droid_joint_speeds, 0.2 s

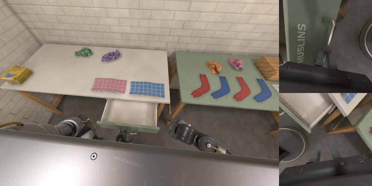R joints 2 38 -54 129 -7 -85 10, 331 -198 901, 42 0 -91, 78 -51 36, 30. L joints 30 13 -141 73 48 -65 7, 300 144 687, 65 -2 -76, -76 0 -65, 12. Torso joints 915. Base. Head 6 57. Camera 121 6 1597, 54 5 -84, 10 -99 0

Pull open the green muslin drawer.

[0.00, 0.00, 0.00, 0.00, 0.00, 0.00, 0.00, 0.72, -0.03, -0.02, -0.07, 0.00, 0.10, -0.04, -0.03, 1.00, 0.000, 0.000, 0.000, 0.00, 0.00, 0.00]
